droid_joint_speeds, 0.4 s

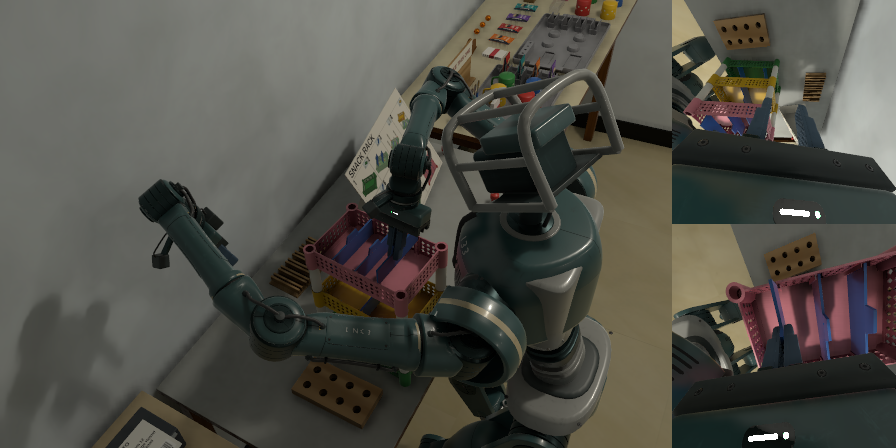R joints 110 17 -79 120 -71 81 22, 276 43 355, 4 26 -97, 99 -10 1, 3. L joints 109 35 -87 52 -63 109 -82, 547 245 419, -12 -35 -93, 95 -32 0, 34. Torso joints 362. Base. Camera -150 789 1291, 43 -57 -70, -85 -52 -10

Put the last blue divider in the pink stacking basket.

[-0.12, 0.01, -0.20, 0.12, -0.21, -0.17, 0.06, 1.00, 0.00, 0.01, 0.00, 0.01, 0.00, 0.00, 0.00, 0.69, 0.001, 0.000, 0.000, 0.000]
